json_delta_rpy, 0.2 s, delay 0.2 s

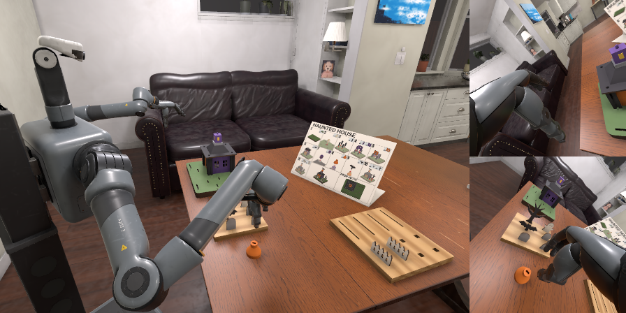R 389 -451 154, 4 4 -100, 70 71 5, 40, tips 17 19 124, 26 76 125, 6 76 125, -13 40 66. L 628 289 272, 34 0 -94, -94 0 -34, 96, tips 17 13 122, 29 -106 123, 6 -107 125, -18 -107 121. Base. Camera -152 -847 673, 68 61 -42, 67 -74 1

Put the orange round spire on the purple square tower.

{"right": {"position": {"x": 1.3, "y": 1.1, "z": -23.3}, "grip": 0.46}}
